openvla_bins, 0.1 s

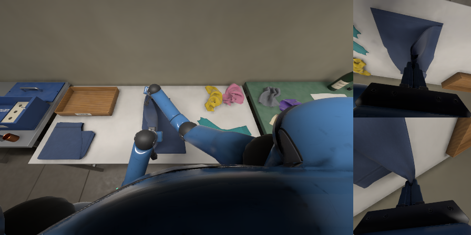R -209 -186 897, -36 -12 93, -90 -22 -38, 6. L -117 98 661, 0 7 100, -100 0 0, 7. Base. Head -15 60. Camera 821, 0 -50 -87

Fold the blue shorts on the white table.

137 129 131 128 127 129 19 131 130 130 126 128 128 21 128 128 128 128 128
